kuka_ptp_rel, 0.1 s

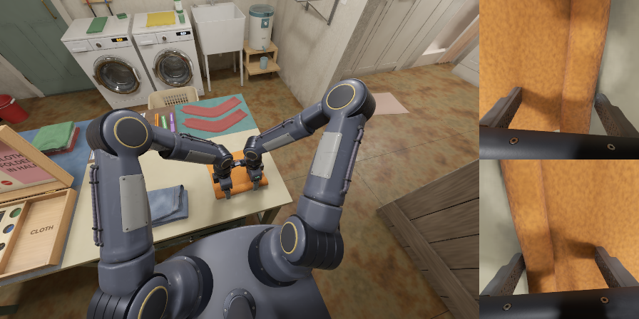R joints 20 47 26 117 -64 44 -33, 387 -181 838, -6 0 -100, 100 0 -6, 88. L joints -24 62 14 99 -43 43 -20, 383 -54 839, -5 1 -100, -100 0 5, 92. Torso joints 555. Base. Head -16 56. Camera 41 -21 1557, 54 -16 -83, -28 -96 0

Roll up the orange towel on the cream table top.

R: PTP_REL {A1 0.37, A2 0.49, A3 0.66, A4 -1.28, A5 1.75, A6 1.62, A7 -1.91}
R: GRIP(81.5)
L: PTP_REL {A1 1.49, A2 0.16, A3 0.97, A4 -0.69, A5 0.83, A6 0.73, A7 -1.66}
L: GRIP(81.8)
